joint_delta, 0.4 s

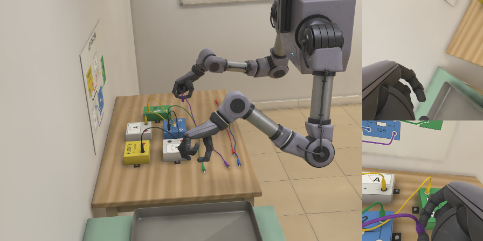R joints -8 33 117 25 -64 49, 469 -371 113, 14 37 -92, 90 -43 -3, 0, tips 14 35 108, 22 55 110, 5 45 62, -12 43 55, -28 40 51. L joints -1 16 131 1 -82 -13, 461 362 205, 21 38 -90, -96 24 -12, 10, tips 15 -29 108, 22 -64 109, 5 -44 74, -11 -40 66, -27 -38 59. Torso joints 599. Base. Camera 505 1578 918, -1 -91 -42, -100 4 -6

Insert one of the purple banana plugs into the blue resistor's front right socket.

R502498440679614506500t504516492i499484489m500499501r500500500l500500500 L501499499500500500501t499501500i500499500m500500500r500500499l500500500 B500500500
